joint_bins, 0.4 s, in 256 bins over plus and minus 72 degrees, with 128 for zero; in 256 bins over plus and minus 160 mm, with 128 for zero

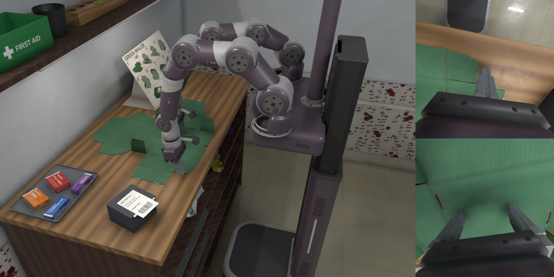R joints -20 60 21 72 0 27 21, 489 -35 15, 0 0 -100, 1 100 0, 94. L joints 2 43 36 89 -1 22 -2, 383 203 29, -17 0 -98, 2 100 0, 0. Torso joints 811. Base. Camera -23 1165 908, 24 -78 -57, -96 -29 -1

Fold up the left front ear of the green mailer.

128 128 128 128 128 128 128 255 128 131 128 126 128 127 128 0 128 128 128 128
